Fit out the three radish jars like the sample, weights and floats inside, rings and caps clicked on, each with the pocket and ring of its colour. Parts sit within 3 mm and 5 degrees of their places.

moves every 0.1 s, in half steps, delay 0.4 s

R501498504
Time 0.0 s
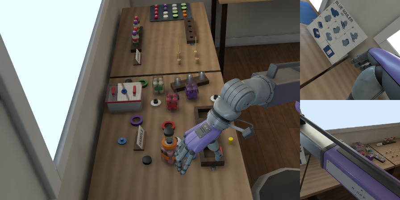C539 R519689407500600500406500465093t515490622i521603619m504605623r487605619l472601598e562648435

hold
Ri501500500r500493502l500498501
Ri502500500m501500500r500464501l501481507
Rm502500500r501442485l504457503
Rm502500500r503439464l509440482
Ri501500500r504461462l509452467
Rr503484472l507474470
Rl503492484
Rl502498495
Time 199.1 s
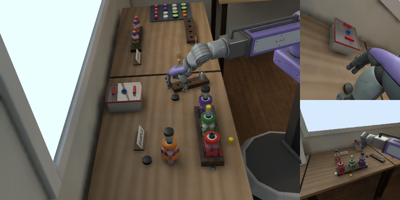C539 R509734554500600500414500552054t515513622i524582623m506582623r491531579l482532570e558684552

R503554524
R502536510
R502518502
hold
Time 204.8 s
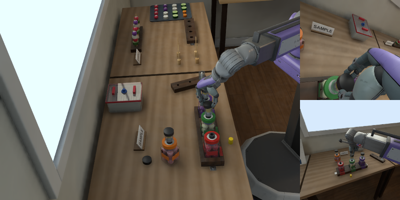C539 R538720509510599490421514560031t516520621i524566623m506566623r492528564l483531556e575670516

R504504501511500516500
R502504502509500513500
Rt501519496
hold
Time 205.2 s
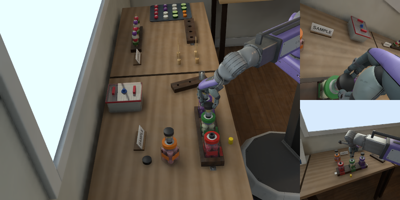C539 R539721508505600494421508560031t516520621i524566623m506566623r492528564l483531556e577672515

hold
Rt501516496i499491498m500493497
Rt500507499i499496499m500497499r500500499
Rt501500500i500501500m500501500r500500501
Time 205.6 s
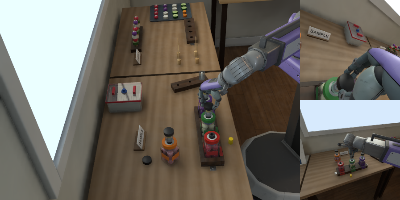C539 R539721508499600499420500561031t515520622i524566623m506566623r492528564l483531556e581675513

Rt500499500r499500500
Ri500501500m500501500r500500499
Rt500499500i500501500m500501500r500500499
Rt500498500i500502500m500502500
Rt500495500i500507500m500507500r500500502l500500502
Ri500509500m500510500r500501505l499500505
Rt500498500r500501505l499500509
Rt500501500r500501504l500499508
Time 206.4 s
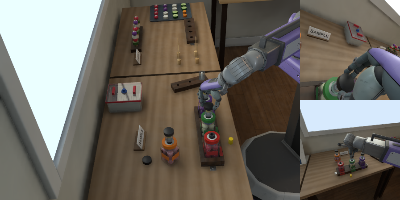C539 R539721508499600499420500561036t515517622i524568623m506568623r492528565l483531556e581675513

R502490500502500500500t500503500r500501503l500501507
R506482497502500498500t500503500r499501503l500502504
R507474497502500498500r499501503l500502504
R507472497r499501503
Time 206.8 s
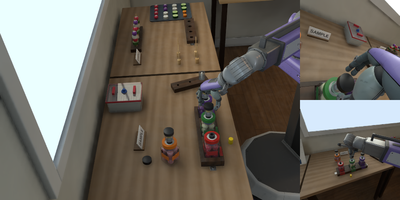C539 R539722508499600499420500561049t515513622i524577623m506577623r492529570l482531563e581675513

R515480491r500501503
R525490481
R526498479l501500501
R521502484r500500501
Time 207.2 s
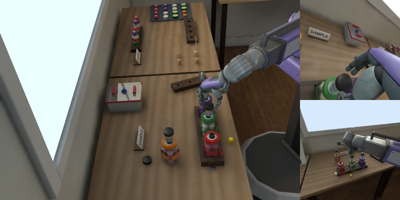C539 R540718507500600500420500561046t515516622i524577623m506578623r491531575l482532568e581672511

R513508491l500500501
R506510499l500500501
R500512502
R500514502
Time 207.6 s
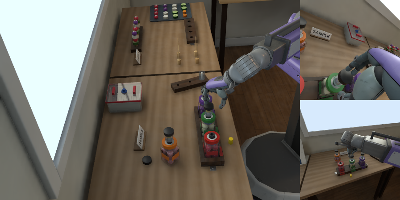C539 R544716503500600500420500561046t515517622i524577623m506578623r492531577l482532569e584670508

R500516502
R500520502i500501500
R500522502
R500524500i499501500m500501502
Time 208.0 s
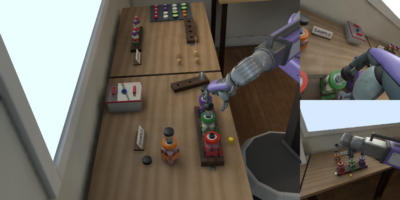C539 R545718502499600500421500561046t515517622i524577623m506577622r492531578l482532570e586672507

Rm500502502
hold
R498514500
R498504502m500502503
